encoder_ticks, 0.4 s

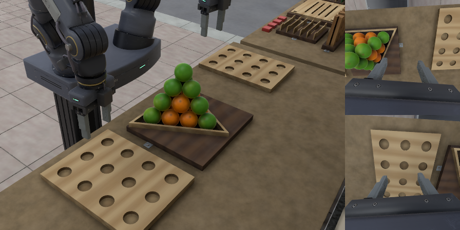R joints 11 17 -10 107 -21 51 -16, 400 -362 168, 0 0 -100, -15 99 0, 70. L joints -17 15 0 106 -21 66 19, 400 159 262, 0 0 -100, 13 99 0, 70. Torso joints 543. Base. Camera 952 -806 701, -48 66 -58, 79 61 3
2170,2246,1934,3266,1812,2625,1865,70,1852,2217,2048,3256,1811,2803,2270,70,543,0,0,2048

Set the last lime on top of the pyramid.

done
